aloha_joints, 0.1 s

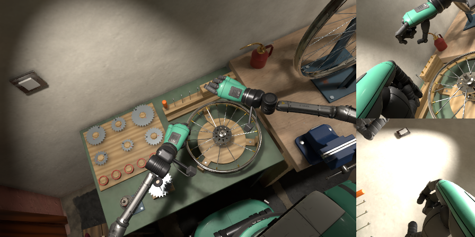R joints 83 59 -89 111 -1 -15 59, 591 -92 288, 75 22 -63, 33 70 64, 22, tips 17 21 107, 17 72 108, 6 44 74, -10 40 65, -21 39 59. L joints 63 61 -64 122 63 -37 18, 482 64 240, 27 -31 -91, -63 66 -41, 0, tips 21 -44 80, 18 -48 125, 6 -43 74, -10 -40 66, -22 -38 60. Torso joints 331. Base. Camera 141 136 1181, 40 -6 -91, -40 -91 -11
[1.101, 1.061, -1.122, 2.131, 1.101, -0.646, 0.307, 0.00, 0.021, -0.044, 0.080, 0.018, -0.048, 0.125, 0.006, -0.043, 0.074, -0.010, -0.040, 0.066, -0.022, -0.038, 0.060, 1.450, 1.034, -1.559, 1.934, -0.021, -0.262, 1.026, 0.23, 0.017, 0.021, 0.107, 0.017, 0.072, 0.108, 0.006, 0.044, 0.074, -0.010, 0.040, 0.065, -0.021, 0.039, 0.059, 0.331, 0.000, 0.000, 0.000]

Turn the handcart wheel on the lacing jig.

[1.061, 0.966, -1.202, 2.000, 1.200, -0.582, 0.087, 0.00, 0.021, -0.044, 0.080, 0.017, -0.048, 0.124, 0.006, -0.043, 0.074, -0.010, -0.040, 0.066, -0.022, -0.038, 0.060, 1.431, 0.929, -1.610, 1.694, -0.141, 0.008, 0.892, 0.11, 0.017, 0.029, 0.107, 0.018, 0.067, 0.108, 0.006, 0.043, 0.075, -0.010, 0.040, 0.066, -0.021, 0.039, 0.060, 0.331, 0.000, 0.000, 0.000]
